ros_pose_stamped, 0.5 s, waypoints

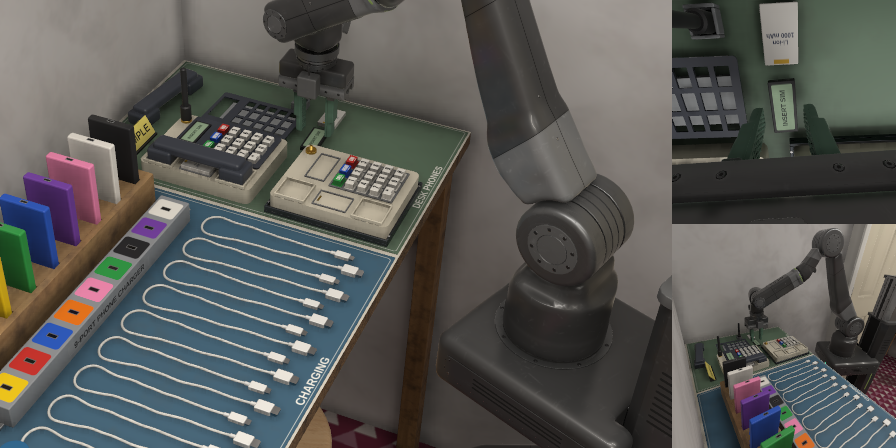R 569 -24 34, 0 -1 -100, -91 -41 0, 38. Base. Camera -466 1027 1013, 53 -57 -63, -71 -70 3
pose: {position: {x: 0.5689, y: -0.0245, z: 0.0341}, orientation: {x: 0.839, y: -0.544, z: 0.003, w: 0.001}}
gripper: {position: 0.0384}
base: {forward: 0.0000, left: 0.0000, turn_left: 0.000}

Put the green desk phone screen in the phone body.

pose: {position: {x: 0.5696, y: -0.0245, z: 0.0166}, orientation: {x: 0.839, y: -0.544, z: 0.003, w: 0.001}}
base: {forward: -0.0001, left: 0.0000, turn_left: 0.000}
